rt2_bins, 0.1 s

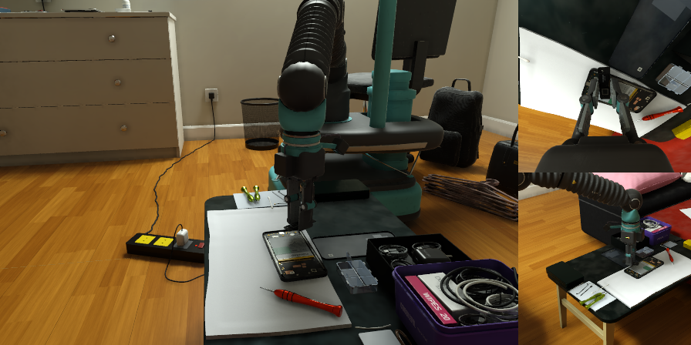R 327 702 49, 0 0 -100, -48 88 0, 19. Camera 478 1311 350, -12 -94 -32, -99 13 -2

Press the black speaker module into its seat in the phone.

0 134 125 126 128 128 105 212
